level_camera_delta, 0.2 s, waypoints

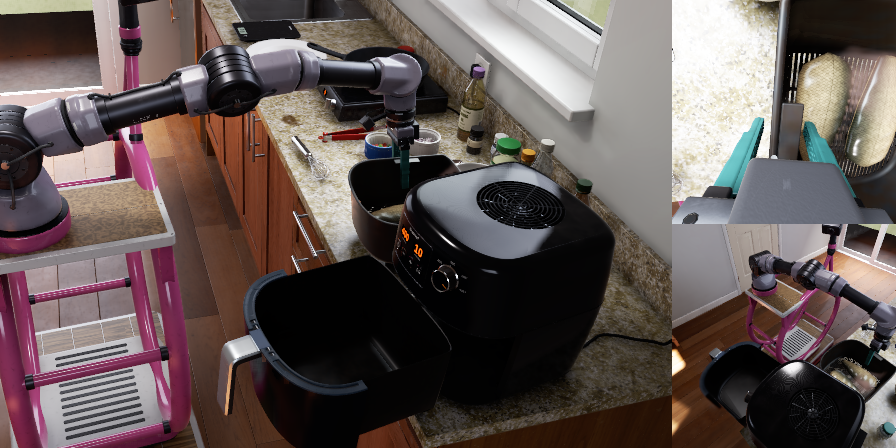R 207 935 1555, 11 99 -10, 23 -13 -96, 46. Camera 1041, 3 57 82, 100 -6 0

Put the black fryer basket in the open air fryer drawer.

R500501500501500500460
